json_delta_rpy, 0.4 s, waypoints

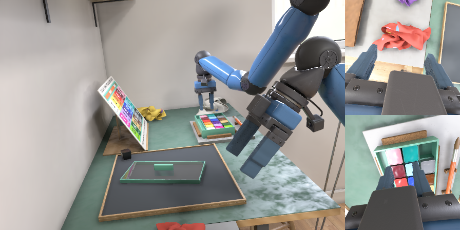R 233 -739 95, 0 0 -100, -98 20 0, 38. L 494 131 214, 63 -13 -77, -20 -98 0, 94. Camera 750 650 457, -24 -94 -25, -96 27 -10

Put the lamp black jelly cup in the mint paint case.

{"right": {"position": {"x": 139.9, "y": 81.0, "z": 8.5}, "rotation": {"roll": -3.9, "pitch": 0.6, "yaw": 6.4}, "grip": 0.47}, "left": {"position": {"x": 0.7, "y": 0.2, "z": -0.4}}}
